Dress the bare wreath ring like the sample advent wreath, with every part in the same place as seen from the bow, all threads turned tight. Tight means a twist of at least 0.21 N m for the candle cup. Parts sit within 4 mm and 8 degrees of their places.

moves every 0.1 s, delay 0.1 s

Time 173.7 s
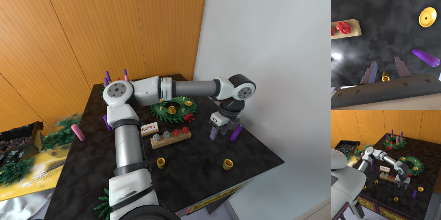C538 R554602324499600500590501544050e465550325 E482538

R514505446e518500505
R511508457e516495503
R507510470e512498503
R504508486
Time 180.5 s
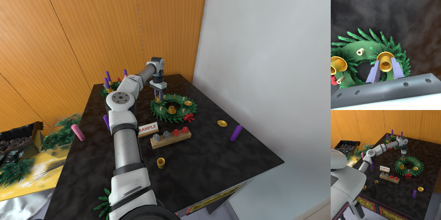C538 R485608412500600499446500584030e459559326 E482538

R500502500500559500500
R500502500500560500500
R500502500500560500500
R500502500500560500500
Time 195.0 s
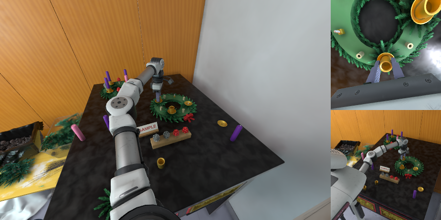C538 R485609412500600499477499403030e458564327 E482538

R500500500500559500500
R500500500500559500500
R500500500500555500510
R500500500500536500508
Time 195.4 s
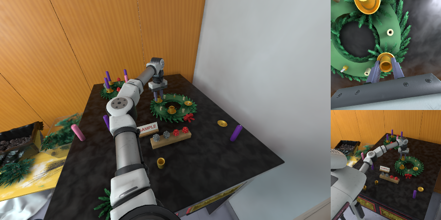C538 R485609412500600499412499452030e459565328 E482538

hold
hold
R500500500500500500500
hold
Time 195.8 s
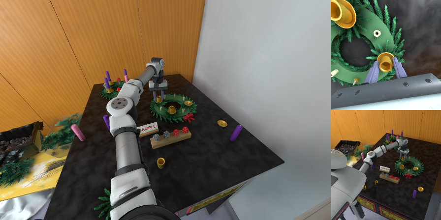C538 R485609412500600499402500482038e459565328 E482538

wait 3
R500500500500477500500
R500500500500454500500
R500500500500442500500
R500500500500441500500
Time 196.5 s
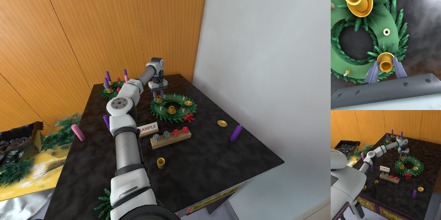C538 R485609412500600499423499436038e459565328 E482538

R500500500500441500500
R500500500500441500500
R500500500500441500500
R500499500500441500500
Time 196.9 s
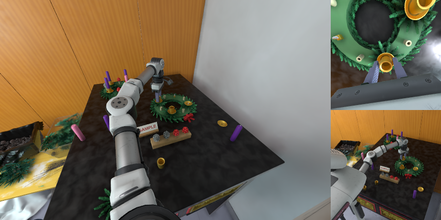C538 R485609412500600499496499400038e459564327 E482538

R500500500500441500500
R500500500500441500500
R500500500500441500500
R500500500500441500500
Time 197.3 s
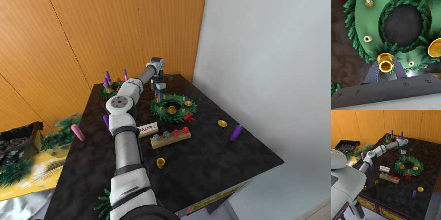C538 R485609412500600499572499431038e459563327 E482538

R500500500500441500500
R500500500500441500500
R500500500500441500500
R500500500500441500500
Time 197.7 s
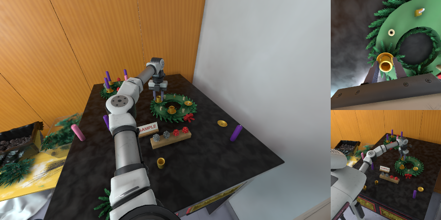C538 R485609412500600499600500497038e459562327 E482538

R500500500500441500500
R500500500500441500500
R500500500500442500500
R500500500500442500500
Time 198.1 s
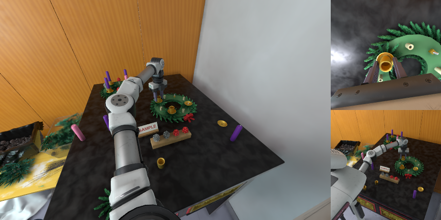C538 R485609412500600499562500579038e459561327 E482538

R500500500499441500500
R500500500499441500500
R500500500500441500500
R500500500500441500500e499500500
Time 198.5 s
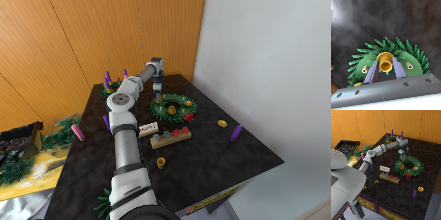C538 R485609412500600499483501599038e459560327 E482538

R500500500500441500500
R500500500500445500488
R500499500500465500500
R500499500500486500500
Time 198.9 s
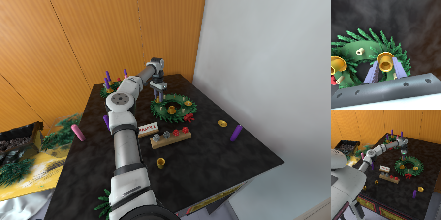C538 R485609412500600499423501563038e459559326 E482538

R500500500
R500501500500504500500
R500501500500524500500
R500501500500545500500
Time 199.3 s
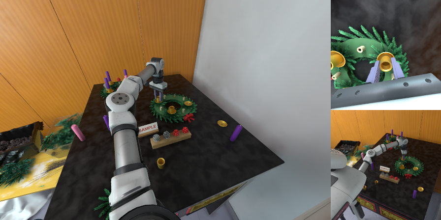C538 R485609412500600499430501571030e459560326 E482538

R500501500500557500500
R500501500500559500500
R500501500500559500500
R500501500500559500500
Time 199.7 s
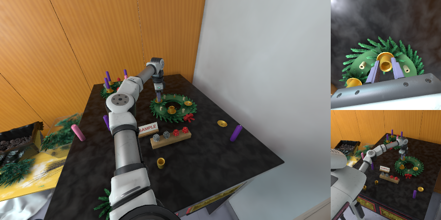C538 R485609412500600499493501600030e459561327 E482538

R500501500500559500500
R500501500500559500500
R500501500500559500500
R500500500500559500500
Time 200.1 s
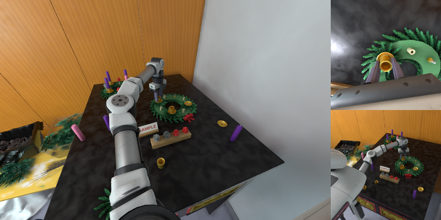C538 R485609412500600499570501572030e459562327 E482538

R500500500500559500500
R500500500500559500500
R500500500500559499500
R500500500500559499500
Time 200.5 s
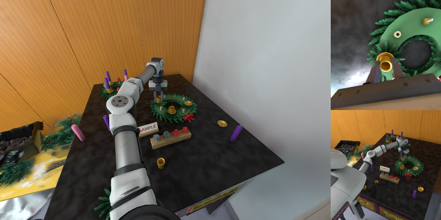C538 R485609412500600499599500486030e459563327 E482538

R500500500500559499500
R500500500500559500500
R500500500500559500500
R500500500500559499500
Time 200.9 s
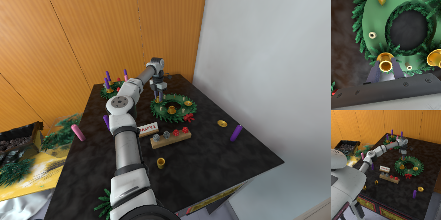C538 R485609412500600499564499423030e459563327 E482538

R500500500500559499500
R500500500500559500500
R500500500500559500500
R500500500500559500500
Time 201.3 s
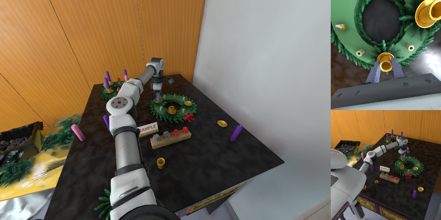C538 R485609412500600499476499403030e459564327 E482538

R500500500500559500500
R500500500500559500500
R500500500500559500500
R500500500500555499510
